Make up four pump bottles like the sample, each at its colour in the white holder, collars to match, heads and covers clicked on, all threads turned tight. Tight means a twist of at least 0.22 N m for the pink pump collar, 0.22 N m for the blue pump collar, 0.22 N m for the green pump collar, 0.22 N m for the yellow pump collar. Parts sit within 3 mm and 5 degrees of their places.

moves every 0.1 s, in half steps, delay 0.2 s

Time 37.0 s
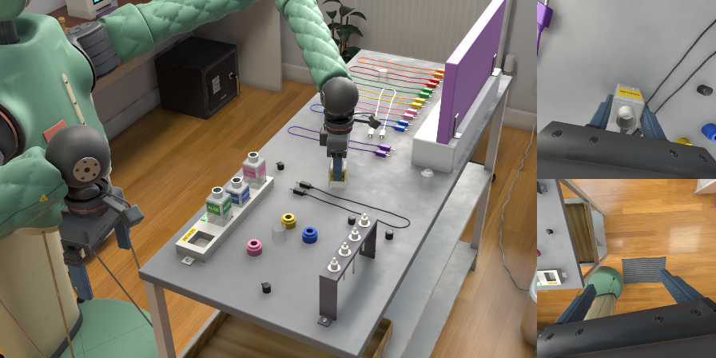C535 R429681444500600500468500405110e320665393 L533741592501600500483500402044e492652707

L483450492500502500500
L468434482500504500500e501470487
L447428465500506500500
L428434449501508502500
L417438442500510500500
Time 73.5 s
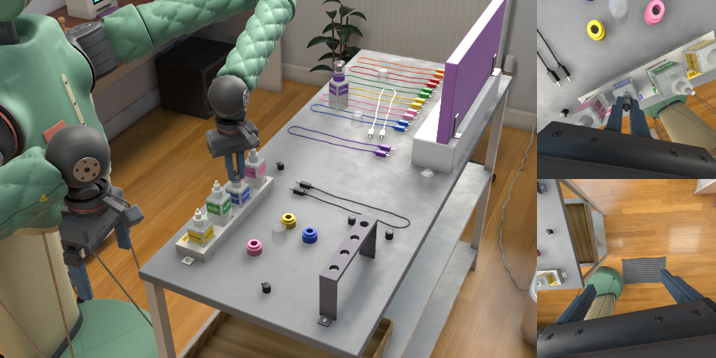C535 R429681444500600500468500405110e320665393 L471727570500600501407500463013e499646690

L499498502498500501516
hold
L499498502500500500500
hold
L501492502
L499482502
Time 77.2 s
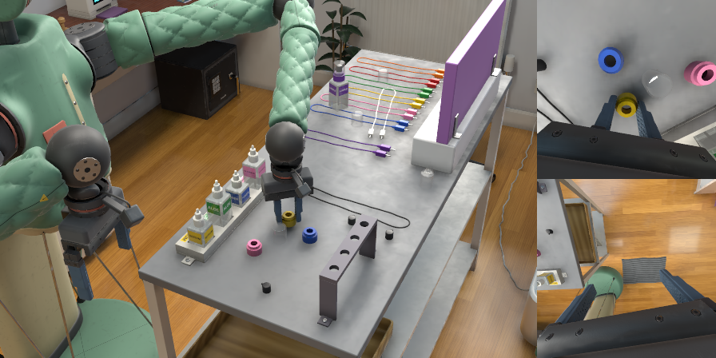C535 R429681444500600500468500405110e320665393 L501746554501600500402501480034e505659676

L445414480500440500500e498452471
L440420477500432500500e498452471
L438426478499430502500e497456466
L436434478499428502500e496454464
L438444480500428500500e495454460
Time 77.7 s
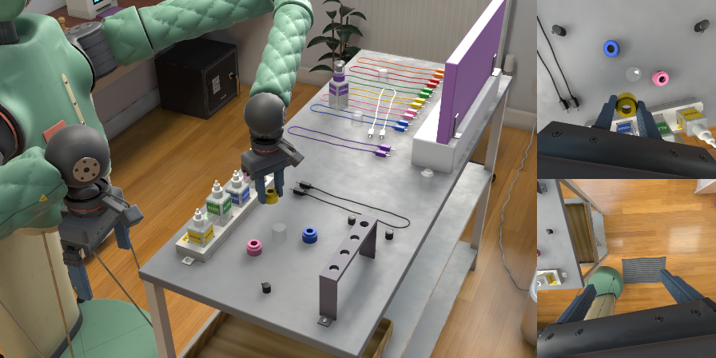C535 R429681444500600500468500405110e320665393 L490725549501600500420501440034e504645672

L438450478500426500500e495454458
L435456476498426501500e493456454
L435466476498428501500e493458452
L438478478500430500500
L443492481500436500500
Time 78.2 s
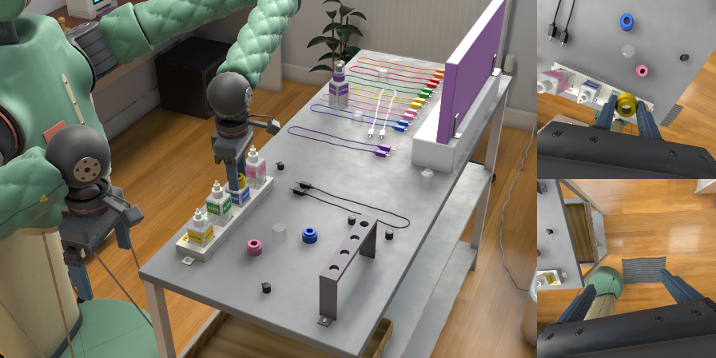C535 R429681444500600500468500405110e320665393 L473710543501600500477500403034e502630663

L448502483498440501500
L456514485498448501500e498486455
L461524488500458500500e500492454
L471526492500466500500e502500462
L478524494498476501500e504506470
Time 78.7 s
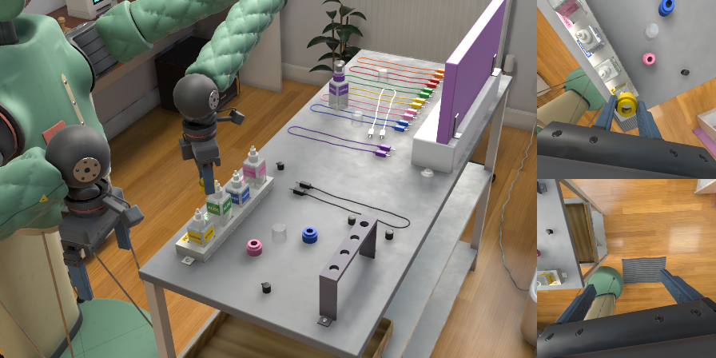C535 R429681444500600500468500405110e321665393 L458710537501600500536500407034e499621651

L485518498498484501500
L492510500500492500500
L496504501500496500500
hold
hold
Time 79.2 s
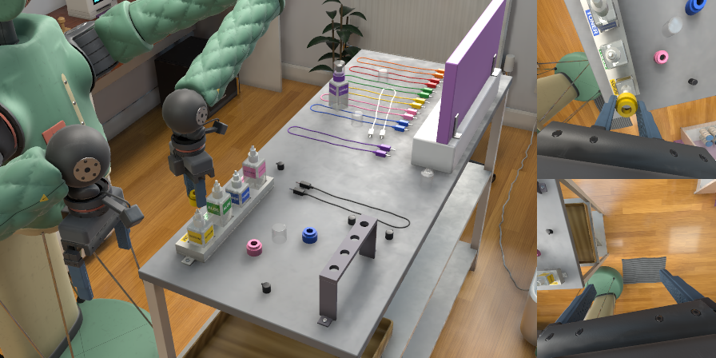C535 R429681444500600500468500405110e321664393 L452716535500600500555500416034e499621645

hold
L499506502
L499516502
L497528503
L497534503
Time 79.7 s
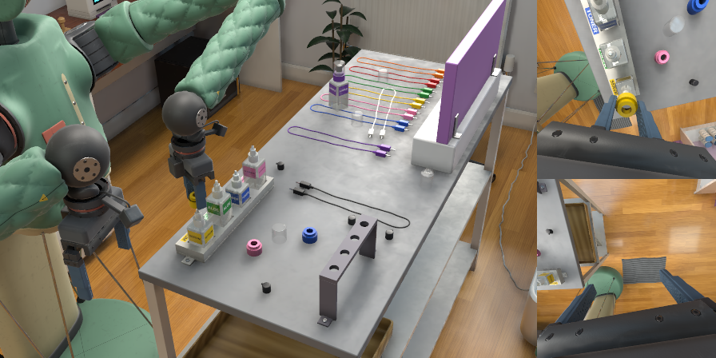C535 R429681444500600500468500405110e321664393 L452718535500600500555500417034e500621644

L499534502
L499530504
L499524504
L499516502500506500500
L498508501500534500500e506516492
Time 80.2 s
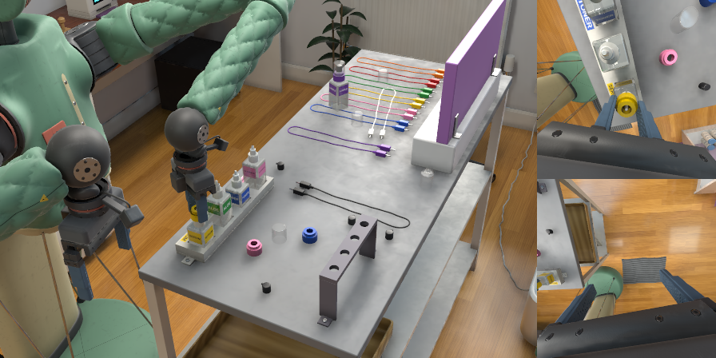C535 R429681444500600500468500405110e321665393 L452727535500600500555500417034e502626642

L499504502500566500500e507520496
L501504502500590500500
L501504502500604500500e513534501
L501504502500606500500
L501504502500608500500e510532499
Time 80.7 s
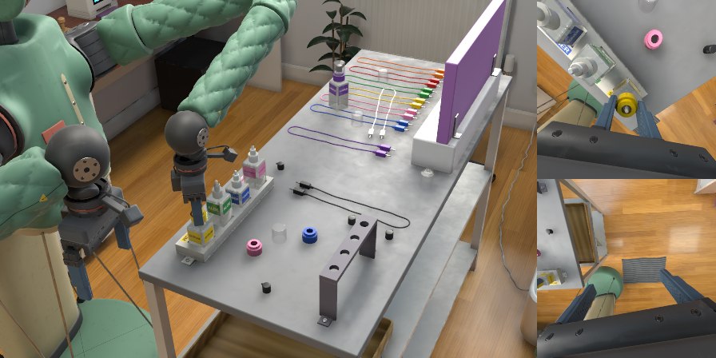C535 R429681444500600500468500405110e321665393 L452728535500600500504500400034e503630642

L501504502500610500500
L501504502500608500500e510530499
L501504502500608500500
L501504502500610500500e508528498
L501504502500612500500
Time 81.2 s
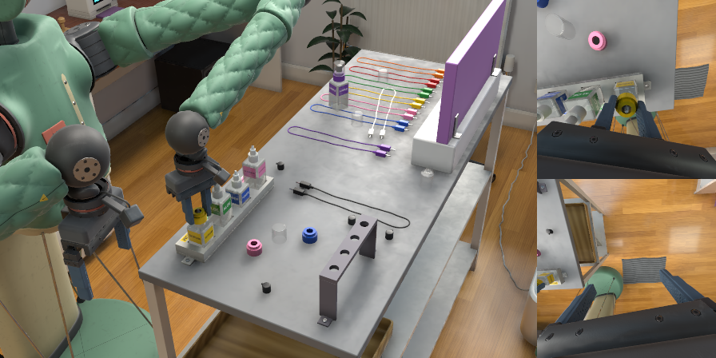C535 R429681444500600500468500405110e321665393 L452728535500600500417500444034e505636643

L501504502500608500500e507526496
L501504502500608500500
L501504502499608498500e505522495
L499504502499608498500
L500504500499610498500
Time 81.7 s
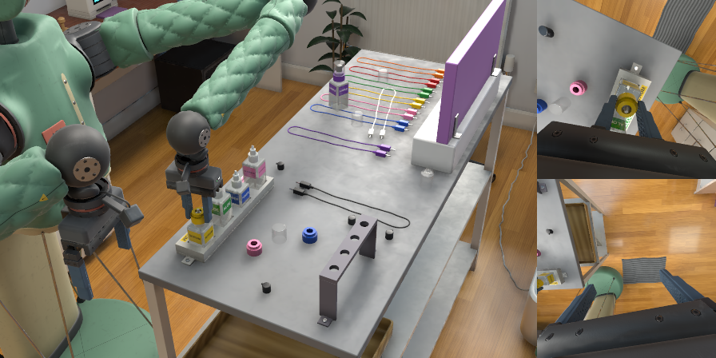C535 R429681444500600500468500405110e321664393 L452728535499600500410499543034e507642644

L500504500500608500500e507524496
L501504502500608500500
L499504502499608498500e505522496
L499504502499610498500
L498502501500608500500e502518493
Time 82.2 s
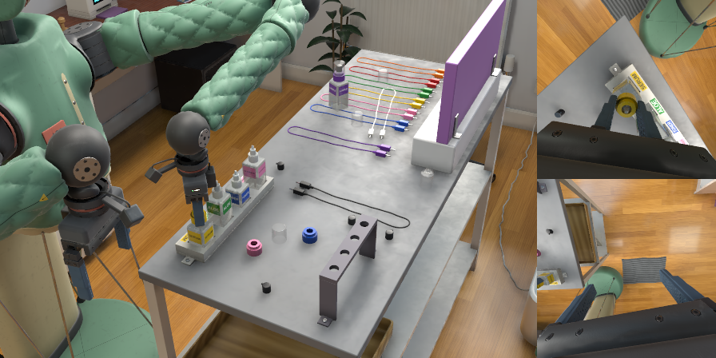C535 R429681444500600500468500405110e321664393 L452728535500600500491500600034e508647645

L499502502500608500500
L499502502500610500500
L499502502500610500500e506522498
L499502502500608500500
L499502502500606500500e503516495
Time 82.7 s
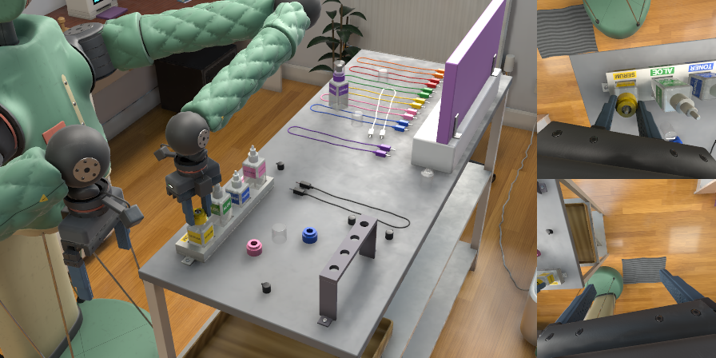C535 R429681444500600500468500405110e321665393 L452728535500600500581500559034e508651645

L499502502500598500500
L499502502500584500500
L499502502500548500500
hold
hold
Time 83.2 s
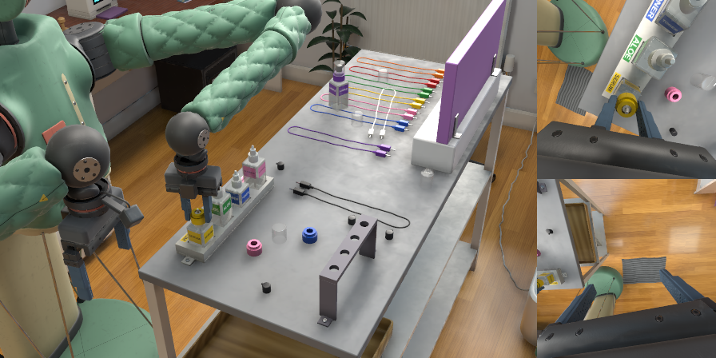C535 R429681444500600500468500405110e321665393 L452728535500600500597500477034e509654645

L499502502499468498513e501498496
L499502502499434498500
L499502502500414500500e498492492
L499500502500402500500
L501494502500400500500
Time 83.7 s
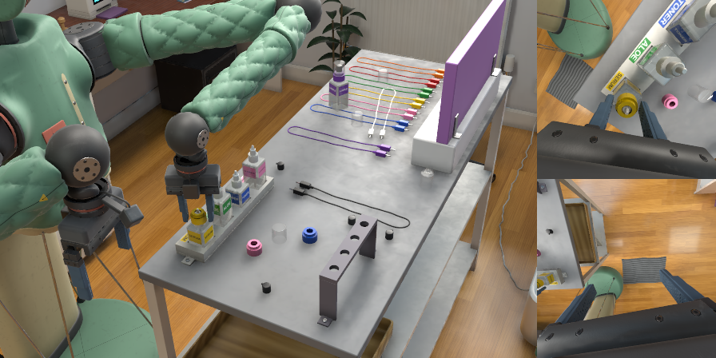C535 R429681444500600500468500405110e321664393 L452729535500600500600500507047e509653645

L499496502500398500500e498490492
L499496502499396498500
L499496502499398498500
L499496502500396500500e498492494
L499498502500400500500
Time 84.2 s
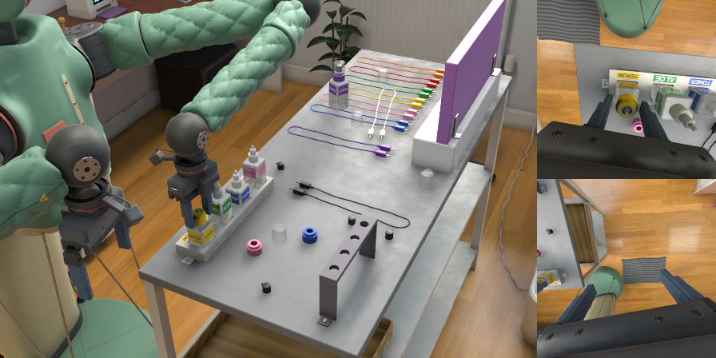C535 R429681444500600500468500405110e321665393 L452729535500600500551500586047e508650645

L499498502500398500500e498490494
L499498502500398500500
L499496502500396500500
L499496502500396500500e498488494
L499496502499398498500
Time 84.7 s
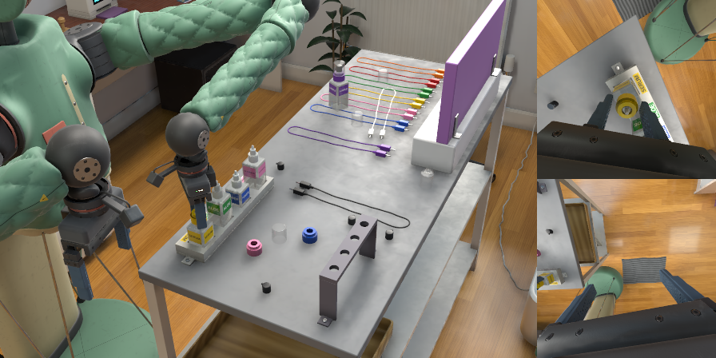C535 R429681444500600500468500405110e321665393 L452729535500600500457500590047e508646644

L499496502499396498500e498488492
L499498502498398501500
L499498502498398501500e496488495
L499498502500398500500
L499496502500398500500e495486491
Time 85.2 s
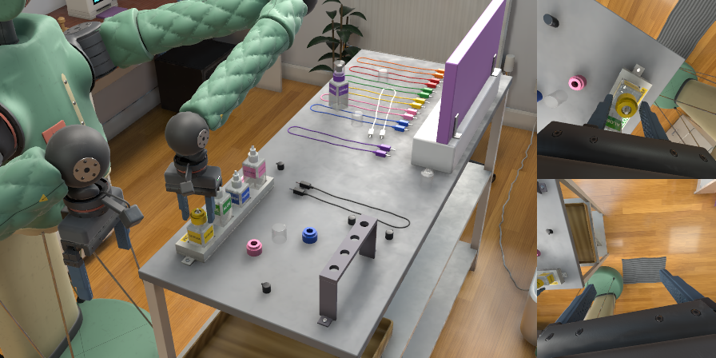C535 R429681444500600500468500405110e321664393 L452729535500600500401500513047e507642644

L499498502500398500500
L499496502500398500500e495486491
L499496502500398500500
L499498502500398500500e495484491
L499498502498396501500
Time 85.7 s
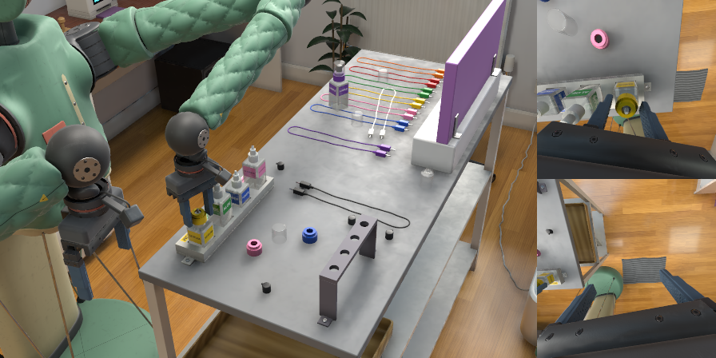C535 R429681444500600500468500405110e321665393 L452728535500600500433500426047e505636643

L499496502498398499500
L499496502500408500500e495484489
L499496502500428500478
L499498502500488500500
L499500502500550500500
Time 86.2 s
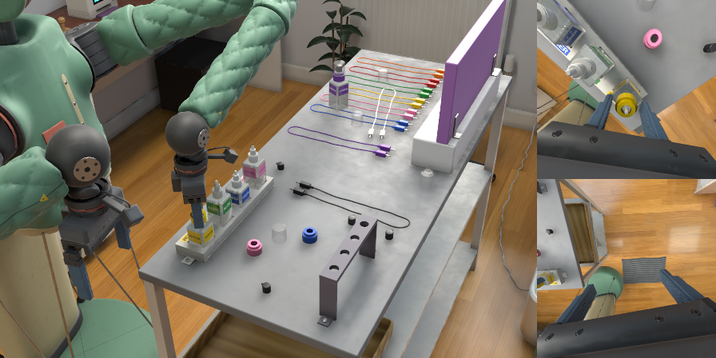C535 R429681444500600500468500405110e321665393 L452728535500600500519500402047e503630642

L499500502500584500500e510528497
L499500502500600500500
L499500502500604500500e508526498
L499500502500602500500
L499500502500604500500
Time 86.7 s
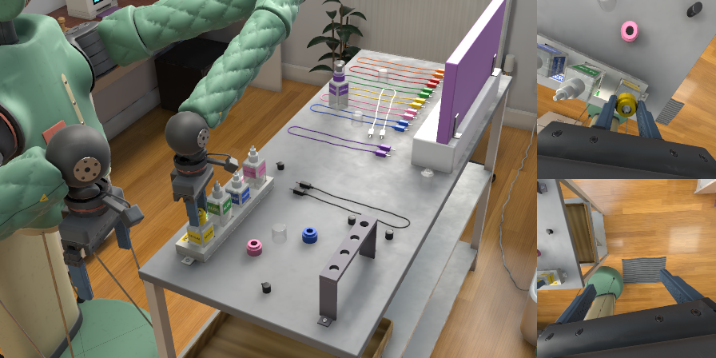C535 R429681444500600500468500405110e321664393 L452728535500600500462500408034e504633642

L499500502500602500500e508526498
L499500502500606500500
L499500502500604500500e508526498
L499500502500604500500
L499500502500604500500e504522493
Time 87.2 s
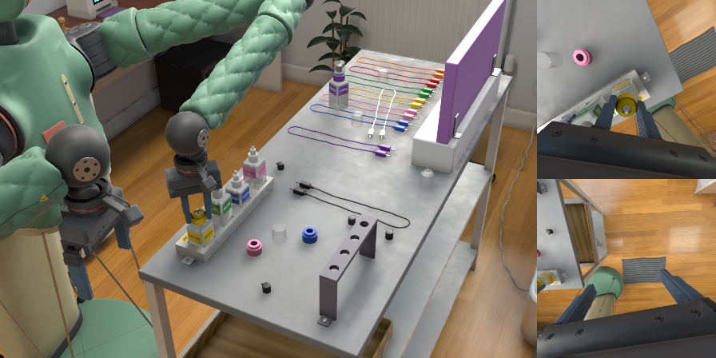C535 R429681444500600500468500405110e321665393 L452728535500600500402500480034e506639644

L501500502500602500500
L501500502500602500500
L499500502499604498500e505522495
L499500502499604498500
L501500502500602500500e503516495
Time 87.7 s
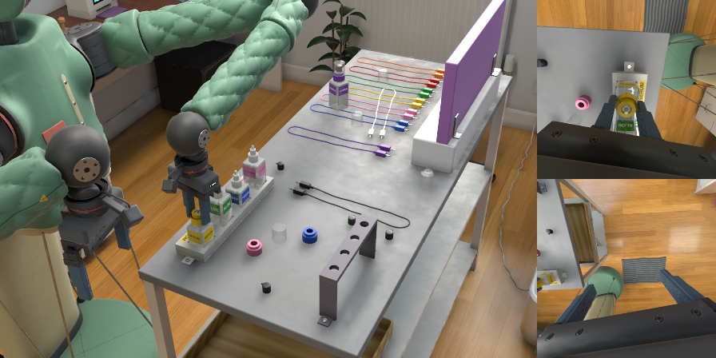C535 R429681444500600500468500405110e321665393 L452728535499600500429500571034e507644644

L501500502500604500500
L501502502499602498500
L499502502499604498500e505520495
L499502502500604500500
L501502502500604500500e503518497
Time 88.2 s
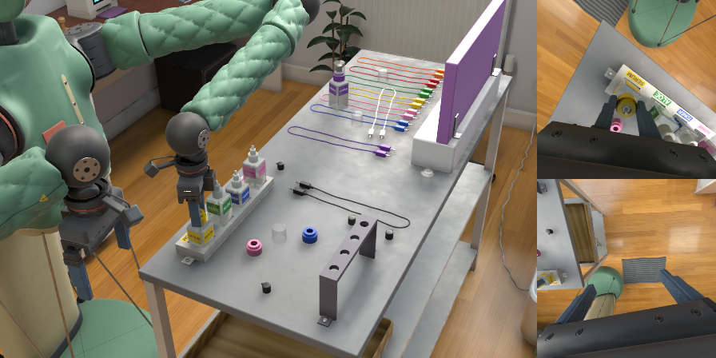C535 R429681444500600500468500405110e321665393 L452729535500600500519500598034e508648645

L501502502500604500500
L501502502500604500500e503518495
L499502502500604500500
L499502502499602498500
L499502502499594498500e503516495
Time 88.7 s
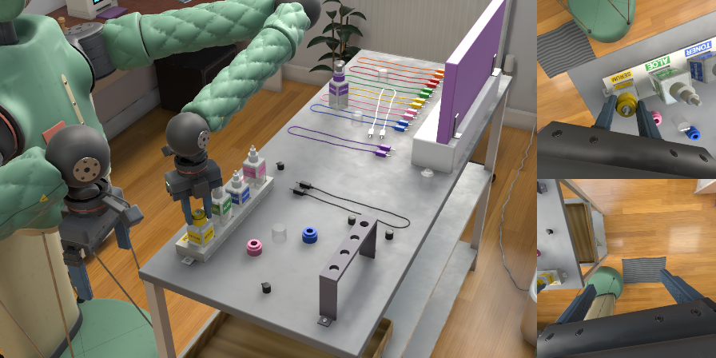C535 R429681444500600500468500405110e321665393 L452729535500600500592500539034e509651645

L501502502500576500500
L501502502500544500500
L501502502500514500500
hold
hold
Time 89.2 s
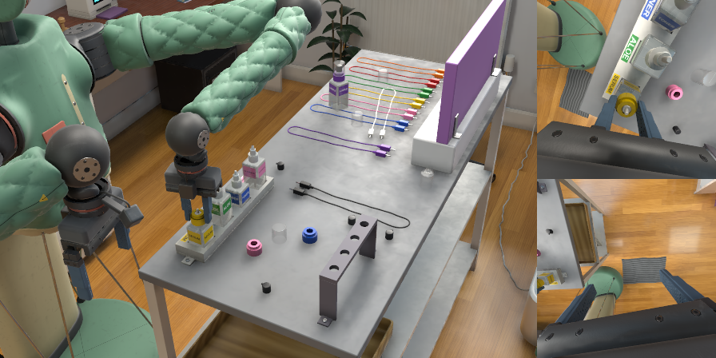C535 R429681444500600500468500405110e321665393 L452729535500600500597500474034e509654645

L499502502499468498513e500498492
L499502502499434498500
L499502502500412500500e501498496
L499498502500400500500
L499494502500396500500e498490494
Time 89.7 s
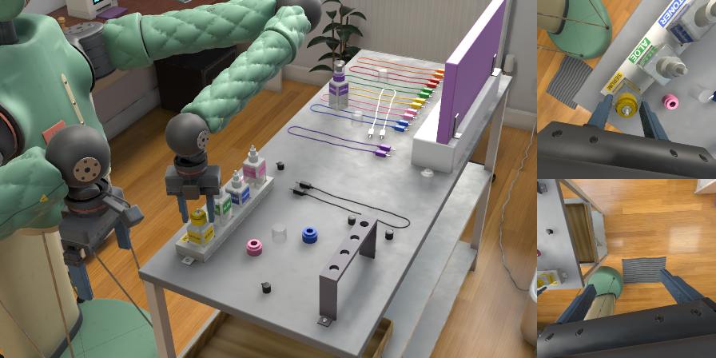C535 R429681444500600500468500405110e321664393 L452729535500600500600500505047e509654645

L499496502500396500500
L499498502499398498500e498490492
L498498501499400498500
L498496501500396500500e498488492
L499496502500398500500
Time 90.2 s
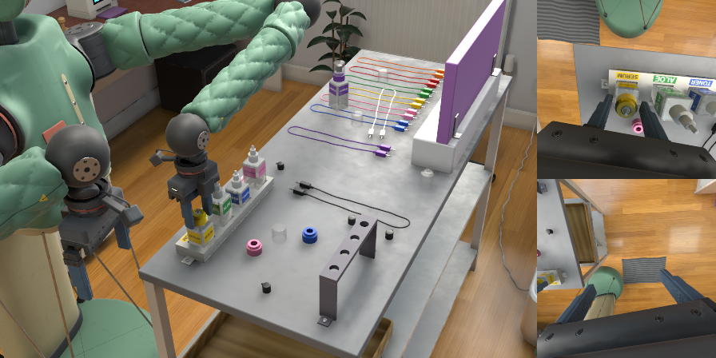C535 R429681444500600500468500405110e321665393 L452729535500600500551500586047e508650645

L499498504500396500500
L499498502500396500500e501496496
L499498502500396500500e498488494
L499496502500398500500
L499496502499396498500e498490494
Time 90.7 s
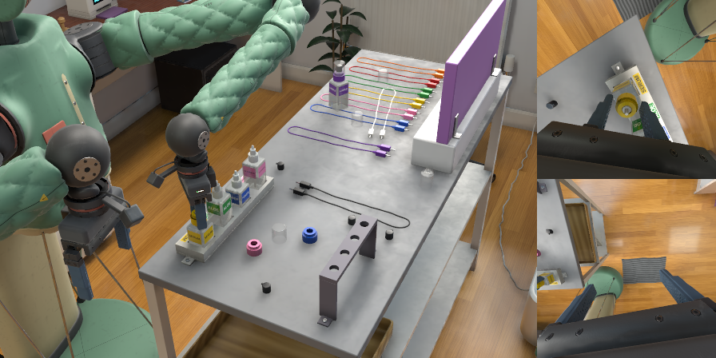C535 R429681444500600500468500405110e321665393 L452729535500600500457500590047e508647644

L499496502499396498500
L499498502500398500500e498488492
L499498502498396501500
L498496501498396501500e496488493
L499498502500398500500
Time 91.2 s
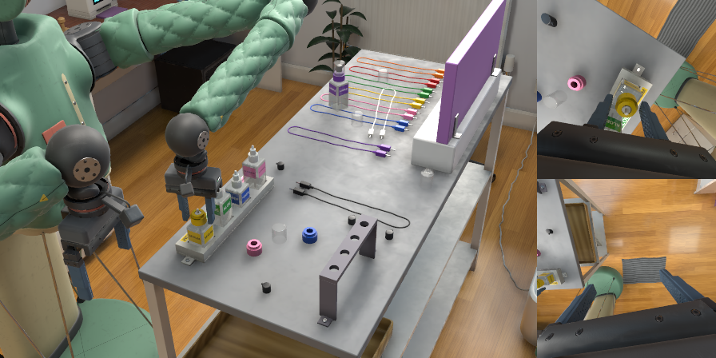C535 R429681444500600500468500405110e321664393 L452729535500600500401500513047e507642643

L499498502500400500500e498490492
L499498502500398500500
L499496502500396500500e495484491
L499496502500396500500
L499498502500396500500e495484491
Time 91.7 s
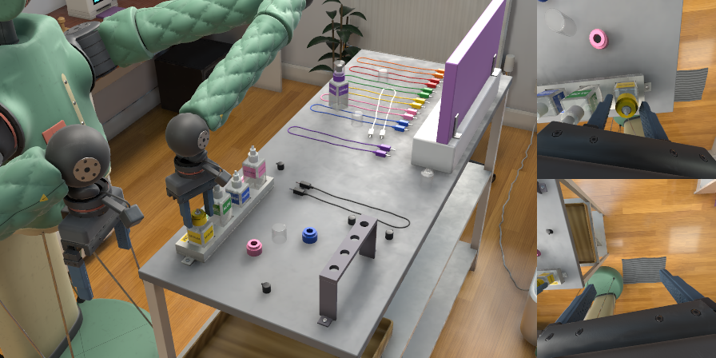C535 R429681444500600500468500405110e321664393 L452729535500600500433500426047e506638643

L499498502500398500500
L499496502499408498500
L499498502498430499478e496490493
L499498502498490501500
L499496502500548500500
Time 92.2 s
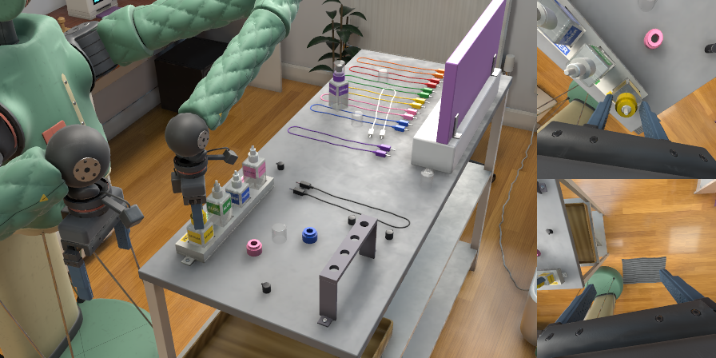C535 R429681444500600500468500405110e321664393 L452729535500600500519500402047e504632641

L501498502500582500500e508524498
L501498502500598500500
L499498502500604500500
L499498502500602500500e508524498
L499498502500602500500
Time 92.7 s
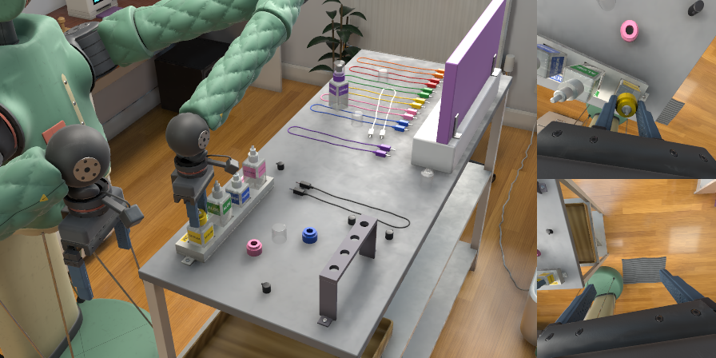C535 R429681444500600500468500405110e321665393 L452729535500600500461500408033e505634642

L499498502499602498500e505520496
L499498502499602498500
L499498502500602500500
L501500502500604500500e505520495
L501500502499602498500
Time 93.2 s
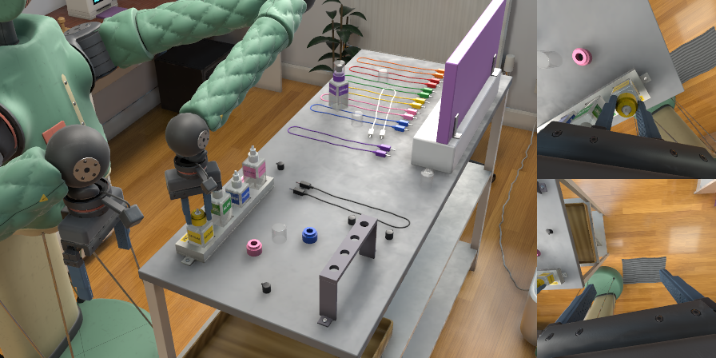C535 R429681444500600500468500405110e321665393 L452729535500600500402500481033e506640643

L499500502499604498500
L499500502499602498500e505522496
L501500502500604500500
L501500502500604500500e503516497
L499500502499602498500
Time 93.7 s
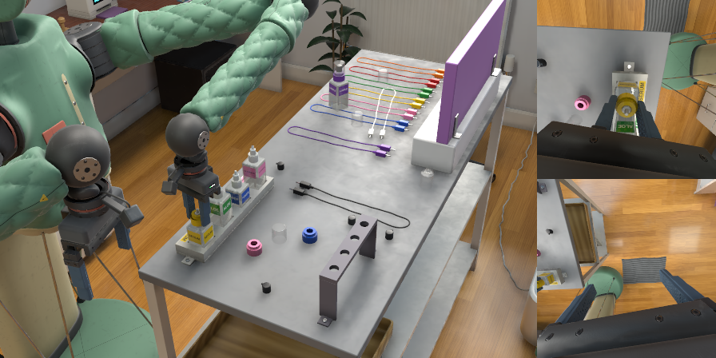C535 R429681444500600500468500405110e321665393 L452729535500600500429500571033e507645644

L499500502499604498500
L501500502500604500500e506522498
L501500502500604500500
L499500502499602498500e503514495
L499500502498602499500
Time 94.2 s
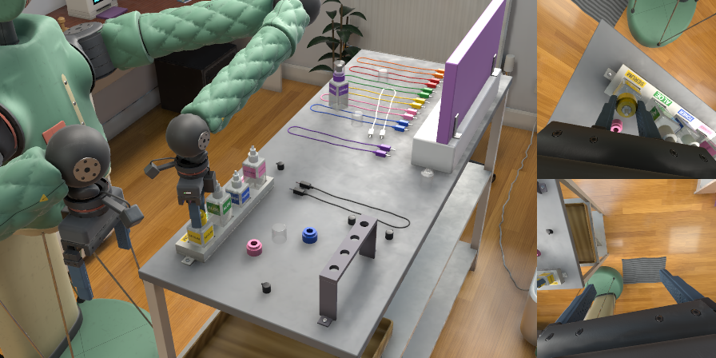C535 R429681444500600500468500405110e321665393 L452729535499600501520500598033e508649644

L499500502500602500500e503516497
L501500502500604500500
L499500502500604500500e503516497
L499500502500602500500
L499500502500590500500e503514497
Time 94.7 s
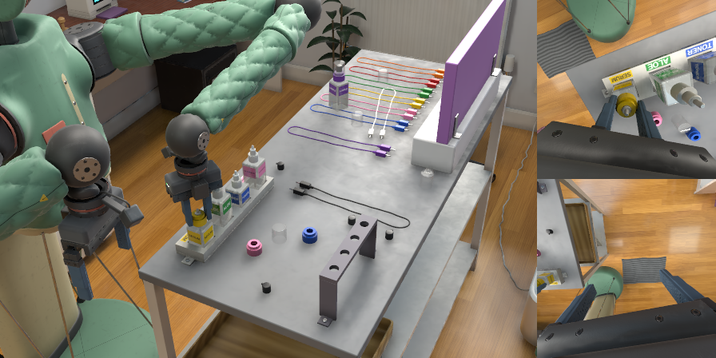C535 R429681444500600500468500405110e321665393 L452730535500600500593500538033e509652645

L499500502500576500500
L499500502500544500500
hold
L501500502500502500500
hold
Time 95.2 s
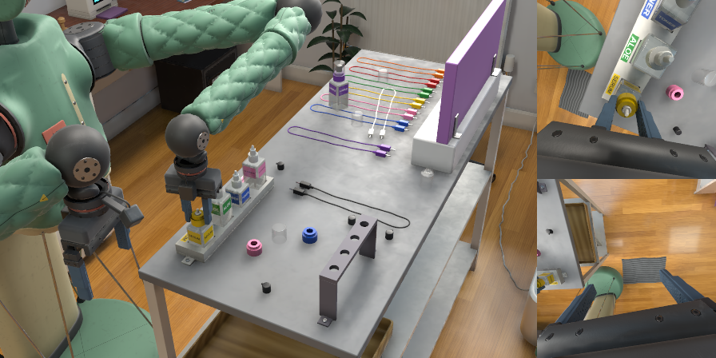C535 R429681444500600500468500405110e321664393 L452730535500600500596500474033e509654645

hold
L499500502500466500513
L499500502500432500500e498494492
L499500502499410498500
L499498502499400498500
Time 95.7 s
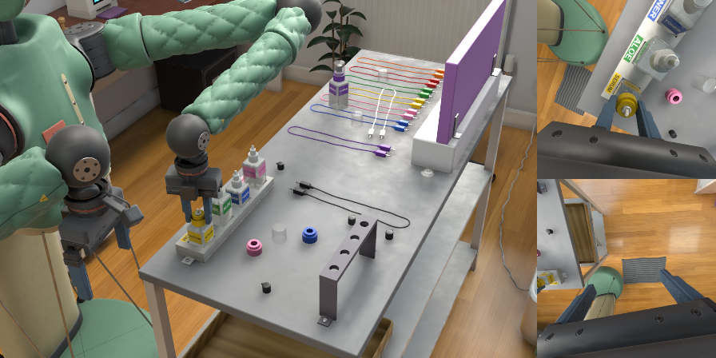C535 R429681444500600500468500405110e321664393 L452730535500600501599500490039e509654645

L499496502498398501500e499496498
L499496502498396501500
L499496502500396500500e497490490
L499498502500398500500
L499496502500398500500
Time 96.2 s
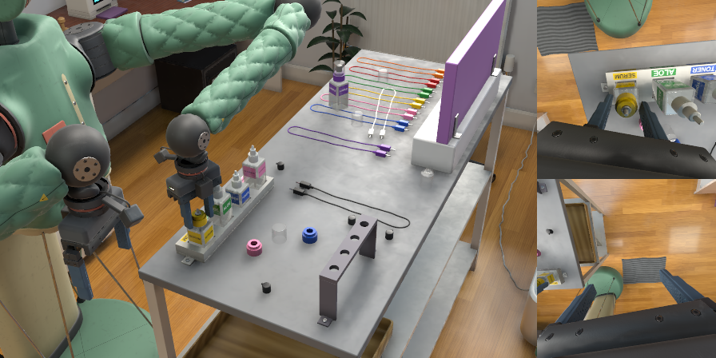C535 R429681444500600500468500405110e321665393 L452730535500600500566500575046e509651645

L499498502500396500500e498492492
L499498502500396500500
L499496502500394500500
L499496502500396500500e498490492
L499498502500398500500
